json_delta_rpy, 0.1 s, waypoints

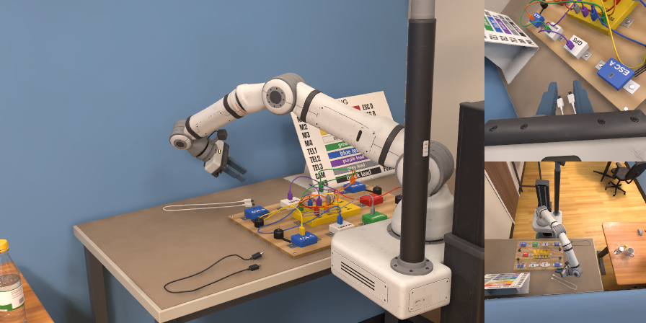R 642 191 943, -16 -76 -63, -77 50 -41, 24. Base. Camera -1082 1056 1576, 85 -43 -29, -46 -89 -3

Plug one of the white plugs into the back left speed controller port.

{"arm": {"position": {"x": 34.6, "y": 3.9, "z": -50.6}, "rotation": {"roll": 6.5, "pitch": 20.5, "yaw": 14.1}}, "base": {"forward": 0.1, "left": 0.0, "turn_left": 0.0}}
